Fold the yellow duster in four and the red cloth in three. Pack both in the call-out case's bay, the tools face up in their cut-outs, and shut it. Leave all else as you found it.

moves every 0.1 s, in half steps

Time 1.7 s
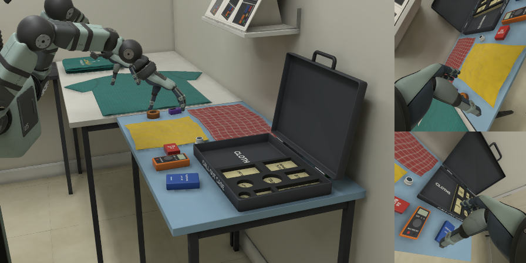C521 R475613599500600500600500499081t513490603i518589604m503590605r489590602e396548556 L430619694500600501400500501081t513510603i518411604m503410605r489410602e388542645

R497498498 L498498499
B501504505
R498498499 B502513518
B503526535
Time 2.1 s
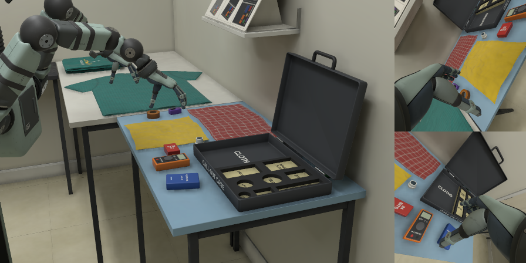C521 R475613606500600501600500503081t513490603i518589604m503590605r489590602e397548560 L427618700500600501400500498081t513510603i518411604m503410605r489410602e387542648

B503537550
B504544560
B504547564
B504545562
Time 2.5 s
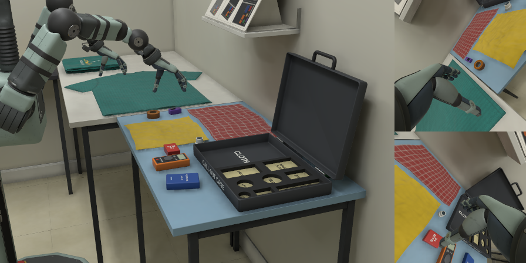C521 R473613654500600500598500521081t513490603i518589604m503590605r489590602e405548590 L408620737500600500402500479081t513510603i518411604m503410605r489410602e379542675

B503540555
L497494489 B503531543
B502519527
B501507510
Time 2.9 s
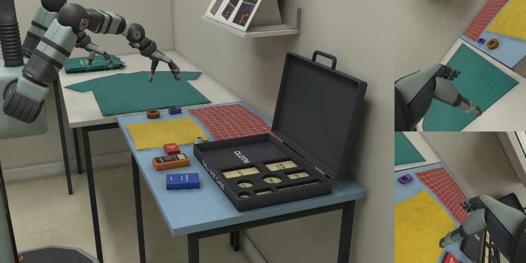C521 R467613682500600499595500532081t513490603i518589604m503590605r489590602e407548613 L393620756500600500405500468081t513510603i518411604m503410605r489410602e370542694

hold
hold
hold
hold
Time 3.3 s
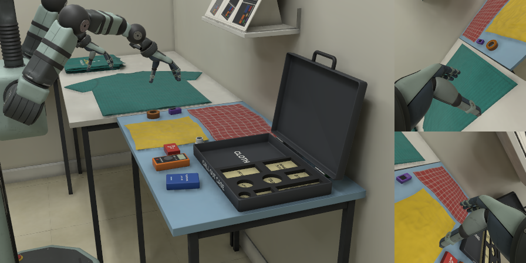C521 R468613679500600500595500532081t513490603i518589604m503590605r489590602e407548614 L394619754500600501405500469081t513510603i518411604m503410605r489410602e370542694

hold
hold
hold
hold
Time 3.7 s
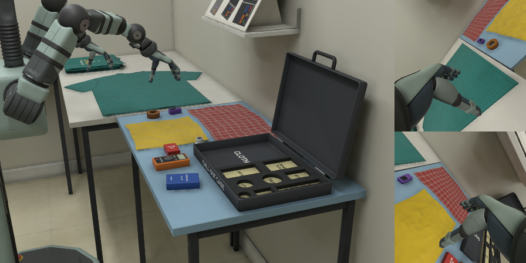C521 R467613680500600500595500532081t513490603i518589604m503590605r489590602e407548614 L393619755500600501405500468081t513510603i518411604m503410605r489410602e370542695

Le487494502
Le464482502
Le449476504
Le443476506
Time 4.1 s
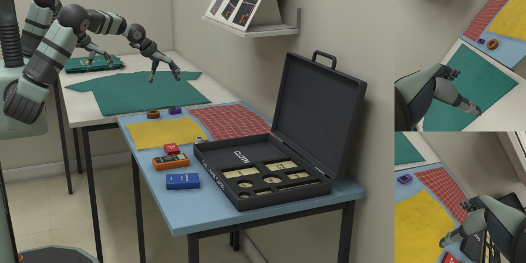C521 R467613680500600500595500532081t513490603i518589604m503590605r489590602e407548614 L393619755500600500405500468081t513510603i518411604m503410605r489410602e363538695

L499498497e442480507
R499502495t500502501i500498501m500497500r500497500 L506498494t500498501i500502501m500503500r500503500e459488506
R493506489t500506501i500494501m500494500r500494500 L520502491t500494501i500506501m500506500r500506500e504500498
R486510480t500509501i500491501m500491500r500491500 L535504484t500491501i500509501m500509500r500509500e538512490
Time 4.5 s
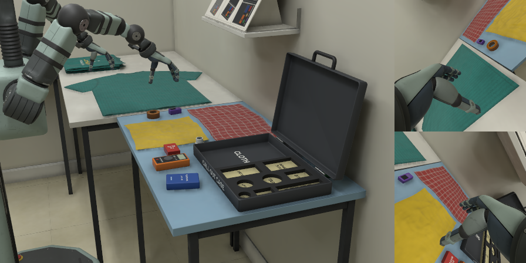C521 R466614679500600500595500532078t513494604i518584605m503585605r490585602e407548613 L396620754500600500405500468078t513506604i518416605m503415605r490415602e356536696

R483518469t500510500i500490500m500490500r500490500 L554508476t500490500i500510500m500510500r500510500e547516484
R479522464t500511500i500490500m500489500r500489500 L563510472t500490500i500510500m500511500r500511500e544518482
R478524463t500511500i500490500m500489500r500489500 L563512468t500489500i500510500m500511500r500511500
R477526465t500511500i500490500m500489500r500489500 L561516464t500489500i500510500m500511500r500511500
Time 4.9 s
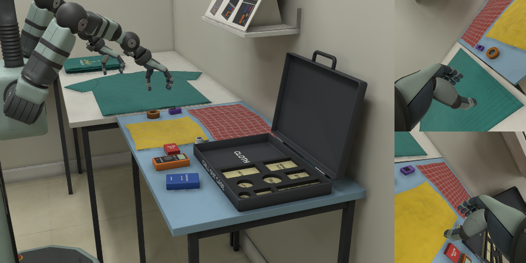C521 R462619671500600500595500532052t513507605i518571606m503572605r490572602e407546606 L410622748500600501405500468052t513493605i518429605m503428605r490428602e365539691

R477528465500502500500t500506500i500496500m500495500r500495500 L558518462500502500500t500491500i500504500m500502500r500505500e526514483
R477532465t500504500i500496500m500495500r500496500 L555520458t500501500i500500499m500501500r500501500
R477534465t500506500i500496500m500498500 L548522452t500499500i500502500m500502500r500502500e519512476
R477536465t500499500i500499500m500499500r500499500 L541524443t500493500i500505500e506506478
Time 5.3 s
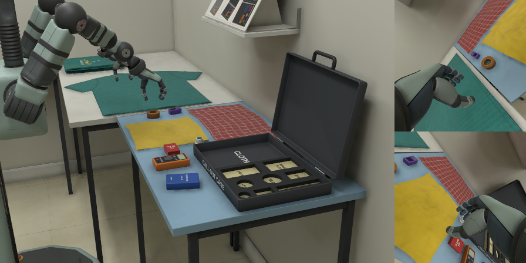C521 R458627664500600500595500531039t513514605i518565605m503566605r490566602e408545601 L422628739499600500405500469044t513489605i518432605m503432605r490433602e370542686

R477536465t500502500i500498500m500499500r500499500 L531526437t501476495i500513498m500507498e495500481
R477538468t500499500i500500499 L523528434t499500500i500501500m500502500e491498483
R480536472i500499500 L518528434t500506500e492498486
R482536475i500501500 L519528437e494500490
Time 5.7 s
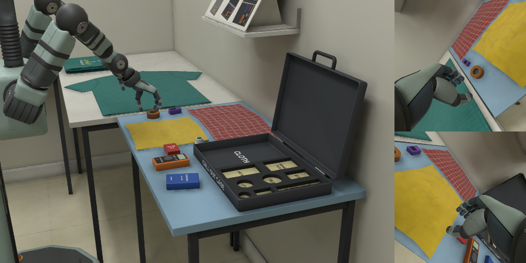C521 R453635657500600500595500531039t513513605i518565605m503565605r490566602e409545597 L428634725500600501405500469036t513484604i518436605m503435605r490434602e368541681

R484536476 L519532437e500502493
R484538476 L519534437498500499500e505504496
R484540476 L517536440e511506502
R483544478 L513542440e518508506
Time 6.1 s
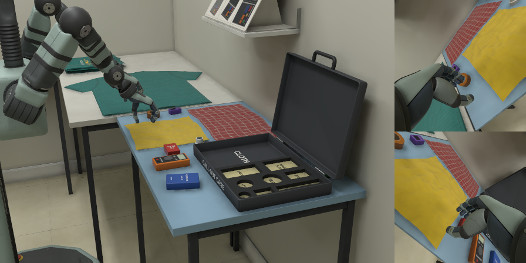C521 R450644652500600500595500531040t513513605i518566605m503565605r490566602e412548596 L432643711500600500405500469039t513486604i518435605m503435605r490434602e369542680

R484546481 L506544443e521510508
R485546482 L498546450e524512510
R486540485 L490544459e523512509
R488532488 L486536466e522512506
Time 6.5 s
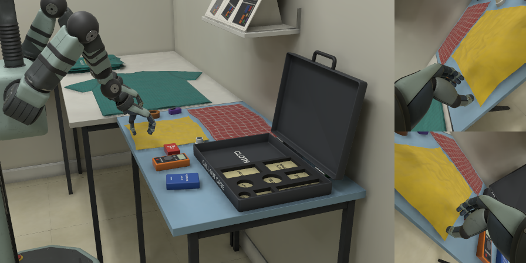C521 R447654649500600500595500531040t513513605i518566605m503565605r490566602e416551599 L432653701500600500405500469039t513486604i518435605m503435605r490434602e373544682

R492522490 L485526475e516510505
R494514494 L489518484e511508504
Le507504504
hold
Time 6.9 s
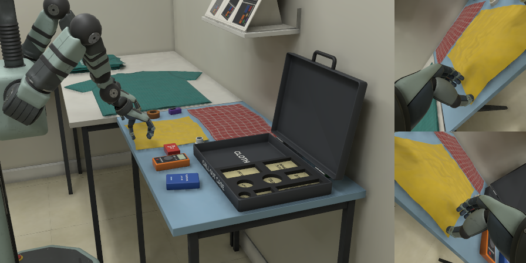C521 R447656648500600500595500531040t513513605i518566605m503565605r490566602e418553600 L430656698500600500405500469039t513486604i518435605m503435605r490434602e375546682

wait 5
R497498501 L497498498
hold
L497498501
hold
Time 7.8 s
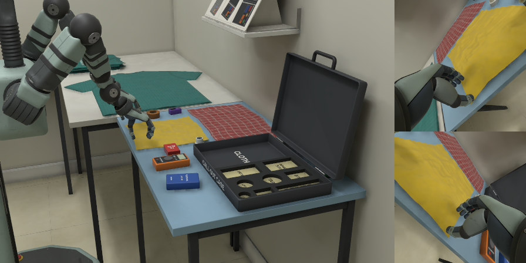C521 R447656648500600500595500531040t513513605i518566605m503565605r490566602e418553600 L430656698500600500405500469039t513486604i518435605m503435605r490434602e375545682

R498500499t500503500i500497500m500497500r500497500 L497500501t500498500i500503500m500503500r500503500
R497504498i500498500m500499500r500496500 L498504499t500497500i500502500m500501500r500504500e507502511
R495508497t501515497i500492499m500496499 L497508498t501485498i500508499m500504499e510504518
R494512499t500501500i500498500m500498500 L496514500t500499500i500502500m500502500e515508518
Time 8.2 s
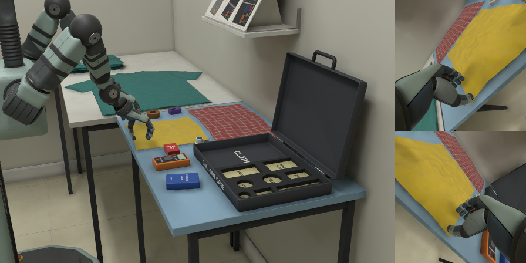C521 R446657647500600500595500531032t513518604i518562605m503563605r490562602e418553600 L430657698500600500405500469032t513482604i518438605m503437605r490437602e376546684

R494516499t500508498i500495499m500496499 L495516501t500494499i500504499m500503499e516510519
R495516497t499495501i500501500m500500501 L496516500t499505501i500498500m500500501e516510519
R495514497 L496516500e516510516
R495514497i500502501m500501500 L496514500i500498501e515510518
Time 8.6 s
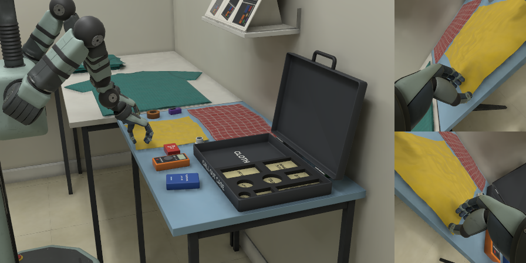C521 R445661647500600500595500531029t512519604i518560605m503562606r490562602e420555602 L429661698500600500405500469030t513481604i518439605m503438605r490438602e379548688

R495512497 L496510500e512508519
R496508500 L496508500e510508518
R496504500 L497504501e507506516
Le506504510
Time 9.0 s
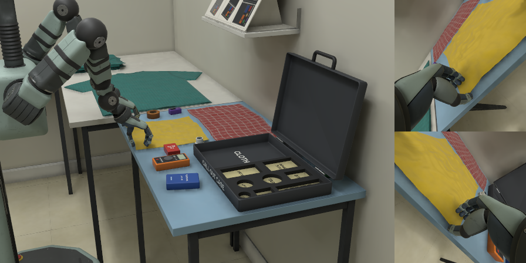C521 R445663647500600500595500531032t512517604i518561606m504561605r490562602e421557603 L429663698500600500405500469032t512483604i518439605m503438606r490438602e381549691

L498500499
hold
hold
R498500499 L498500499
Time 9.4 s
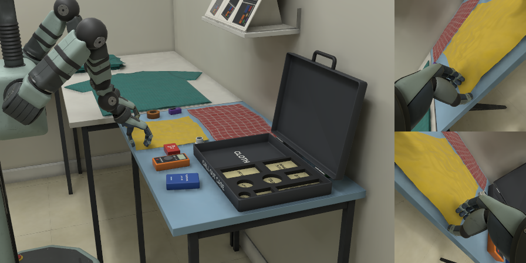C521 R445663646500600500595500531032t512517604i518561606m504562605r490562602e421557603 L429663698500600500405500469032t512483604i518439605m503438606r490438602e381549692

R498502499 L497502501
R498504499 L497504501
R499504502
L500502500
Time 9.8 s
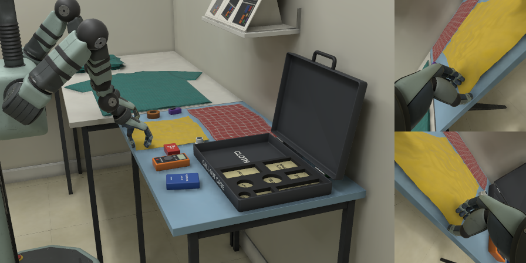C521 R445664647500600500595500531032t512517604i518561606m504562605r490562602e422557604 L429664698500600500405500469032t512483604i518439605m503438606r490438602e382550692

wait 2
L498498499
hold
R498502499 L498502499
R498504499 L498504499
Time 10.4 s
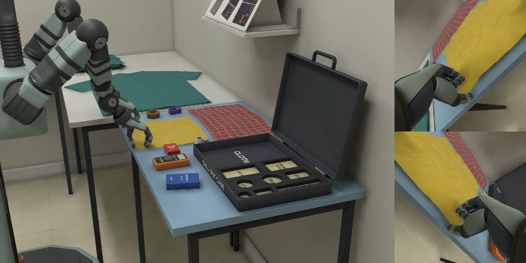C521 R445665647500600500595500531032t512517604i518561606m504562605r490562602e422557604 L429664698500600500405500469032t512483604i518439605m503438606r490438602e382550692

hold
hold
R497502501500500496500 L496502500502500497500e504506505
R496500500502500492500 L496502500502500492500m500500499e507506509
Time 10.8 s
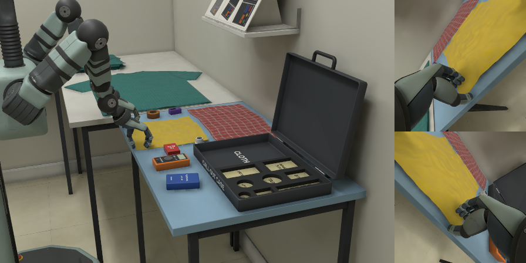C521 R445665647502600501595497531031t512517604i518561605m504561605r490562602e422558605 L429664698502600501405502469032t512483604i518439605m503438605r490438602e383550692

R496500500502500492500i500501500 L496500500502500492500e507506509
R498500499502500492500 L498500499502500492500e508506507
Rt501500500 Le506506506
Lm500500501
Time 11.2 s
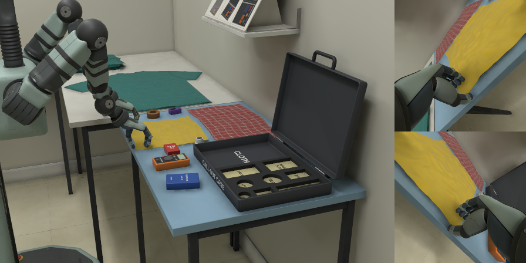C521 R445664647506600502595493531032t512517604i518562605m504561605r490562602e421558607 L429664698507600502405507470032t512483604i518439605m504438605r490438602e384551693

hold
hold
Rt500503500i500496500m500497500r500496500 Lt500497500i500504500m500503500r500504500
Rt500505500i500495500m500496500r500495500 Lt500495500i500506500m500506500r500505500
Ri500495500m500496500r500495500 Li500506500r500505500
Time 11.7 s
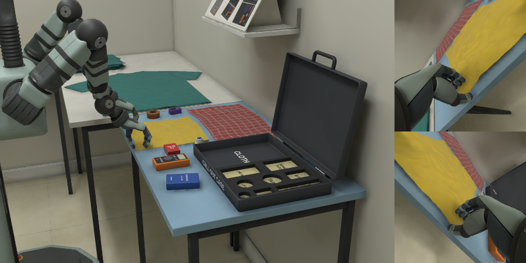C521 R445664646506600502595493531027t512519604i518558605m504558605r490558602e421558607 L429664698506600502405507470026t512481604i518443606m504442606r490442602e384551693

Ri500494500m500496500r500495500 Li500506500m500506500r500505500
Rt500504500i500495500m500496500r500495500 Lt501496500i500506500m500506500r500505500
Rt500504500i500494500m500496500r500495500 Lt501496500i500506500m500506500r500505500
Rt500505500i500494500m500496500r500494500 Lt500495500i500506500m500506500r500505500
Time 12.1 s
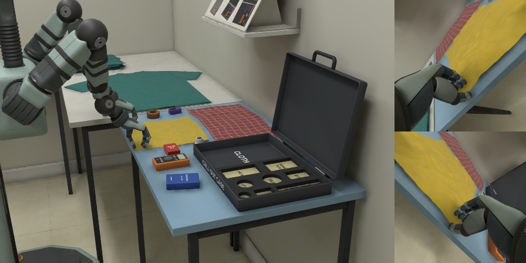C521 R445664646506600502595493531018t512522605i518551606m504554605r490552602e421558607 L429664698506600502405507470016t512479605i518450606m504449606r490447602e384551693

Rt500505500i500494500m500496501r500494500 Lt500495500i500506500m500506500r500505500
Rt500505500i500494500m500496501r500494500 Lt500494500i500506500m500506500r500505500
Rt500506500i500494500m500495500r500494500 Lt500494500i500507499m500506499r500505500
Rt500506500i500494499m500494500r500494500 Lt500493499i500507498m500506499r500505500
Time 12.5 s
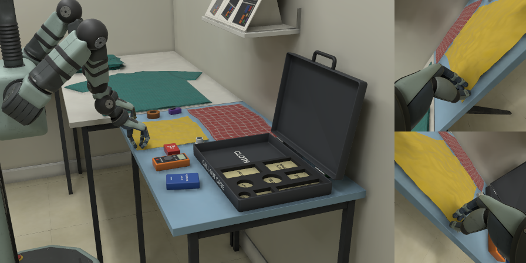C521 R445664646506600502595493531008t512526605i518544606m504548606r490545603e421558607 L429664698506600502405507470004t512474605i518458605m504457605r490454602e384551693

Rt500506499i500493498m500494499r500494500 Lt500493499i500506498m500506499r500506500
Rt500507500m500494500r500494499 Lt500494500m500505500r500506500
Rt500506500m500494500 Lt500495500r500506500
Rt500506500m500495500 Lt500494500
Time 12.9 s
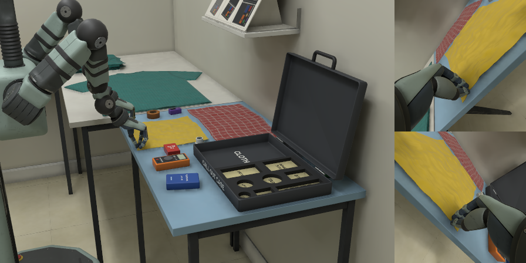C521 R445664647506600503595493531000t512531605i518540605m504541606r490538602e421558607 L429664698507600502405507470000t512470605i518461604m503461606r489461603e384551693

Rt500508499m500496499 Lt500492500
Rt500509499 Lt500491499
Ri500501500 Lt501491499i500498501
Rt502520492i499491496m500495497 Lt502478492i499509496m501505497
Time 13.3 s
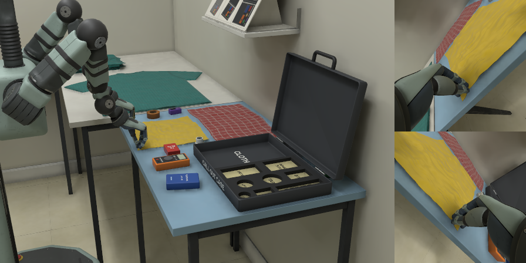C521 R445664647506600503595493531000t512535606i518542605m503540606r490538602e421558607 L429664698507600502405507470000t512466606i518458606m503461606r490462603e384551693

Rt505535481i497481490m501489494 Lt505465482i497518491m501510494
Rt507542472i496475486m502486492 Lt507457472i495525485m501513492
Rt507537475m502488493 Li494524486
Rt507533476 Lt507465475
Rt507532477 Lt507467477
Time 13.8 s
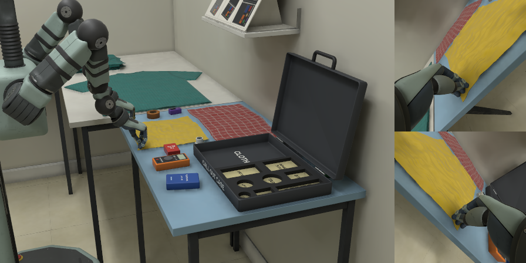C521 R445665647506600502595493531000t512545602i518541605m503537605r490538602e421558607 L429664698507600502405507470000t512454602i519460605m504463605r490462603e384551693

Lt507467477
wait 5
Lt507468477
hold
hold
hold
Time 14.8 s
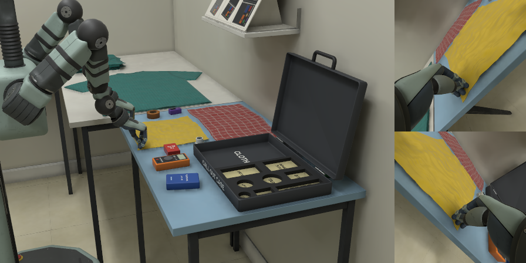C521 R445665647506600502595493531000t512546602i518541605m503537605r490538602e421558607 L429664698506600502405507470000t511452601i518461605m504468602r490462603e384551693

Lm501505496
hold
hold
Lt508472479
Lt508474481
hold
hold
hold
Lm501505497
hold
Lt508476482
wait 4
Lt502516505i500496501m499490504r500496500
Lt502517505i500495502
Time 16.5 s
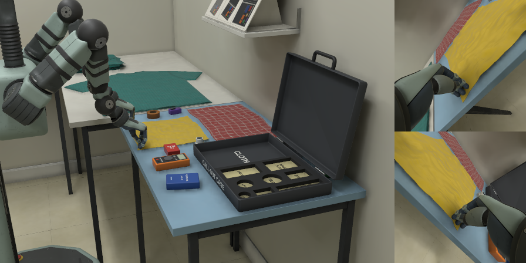C521 R445665647506600502595493531000t512546602i518541605m503537605r490538602e421558607 L429664698506600502405507470000t511448599i518461604m504467601r490461602e384551693

Lt504490494i498512495m500501500r500501500
Lt506476483i497521488m500506497
Lt507474482i497523486m501506497
Lt507475483i497522487
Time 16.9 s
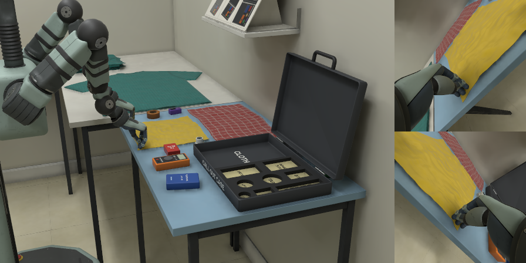C521 R445665647506600502595493531000t512546602i518540605m503537605r490538602e421558607 L429664698506600502405507470000t511447598i517463603m504468601r489462603e384551693

hold
Li497520487
Lt502517505i500495502m499490504r500496500
Li501494502m498490503
